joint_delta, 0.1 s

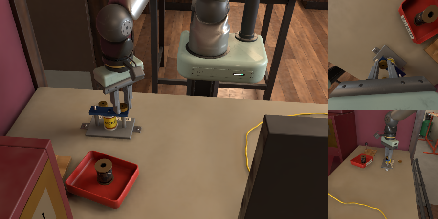R joints 12 28 -16 99 10 54 102, 515 -217 79, 0 0 -100, 71 -70 0, 23. Torso joints 475. Camera 1155 -41 601, -77 -8 -63, -11 99 1

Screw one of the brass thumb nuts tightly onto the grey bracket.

R450510432501541503752477
